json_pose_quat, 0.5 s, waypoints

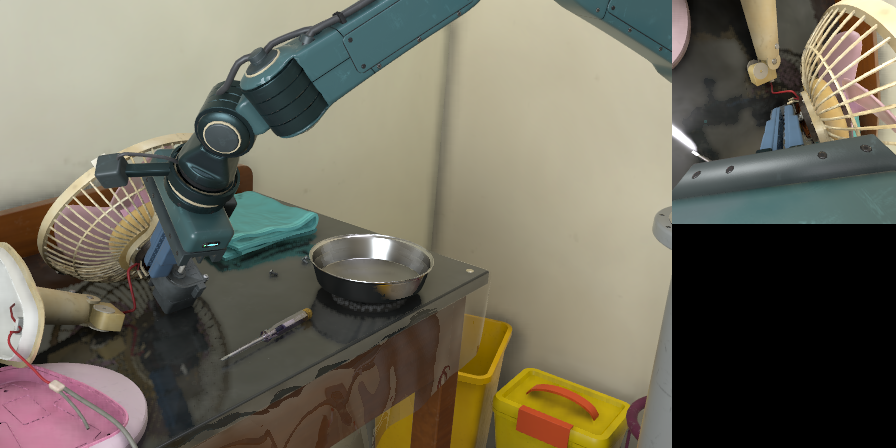R 651 34 72, 37 -44 -82, 39 -73 56, 5. Camera 537 856 426, -8 -93 -35, -100 7 4
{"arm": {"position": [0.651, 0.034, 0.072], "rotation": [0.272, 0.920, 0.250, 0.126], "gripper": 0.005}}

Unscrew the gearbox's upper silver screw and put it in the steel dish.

{"arm": {"position": [0.648, 0.036, 0.070], "rotation": [0.295, 0.813, 0.499, 0.044], "gripper": 0.000}}
